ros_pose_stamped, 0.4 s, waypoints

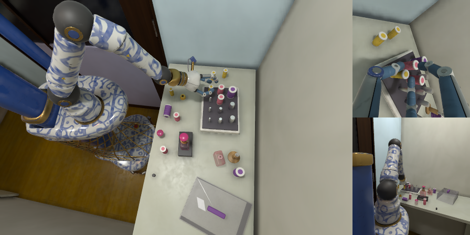R 657 109 116, 83 15 -54, 42 -80 42, 34, tips 0 -25 147, 21 12 146, -22 13 147. Base. Camera 578 -327 831, -11 35 -93, 99 3 -10
pose: {position: {x: 0.6569, y: 0.1091, z: 0.1161}, orientation: {x: 0.824, y: 0.302, z: 0.471, w: 0.084}}
gripper: {position: 0.0337}
thumb: {thumb_x: 0.0000, thumb_y: -0.0251, thumb_z: 0.1467}
index: {index_x: 0.0211, index_y: 0.0122, index_z: 0.1465}
middle: {middle_x: -0.0218, middle_y: 0.0127, middle_z: 0.1469}
base: {forward: 0.0000, left: 0.0000, turn_left: 0.000}

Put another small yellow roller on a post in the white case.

pose: {position: {x: 0.6499, y: 0.1622, z: 0.1279}, orientation: {x: 0.835, y: 0.349, z: 0.421, w: 0.058}}
gripper: {position: 0.0386}
thumb: {thumb_x: 0.0000, thumb_y: -0.0272, thumb_z: 0.1467}
index: {index_x: 0.0238, index_y: 0.0139, index_z: 0.1470}
middle: {middle_x: -0.0234, middle_y: 0.0139, middle_z: 0.1469}
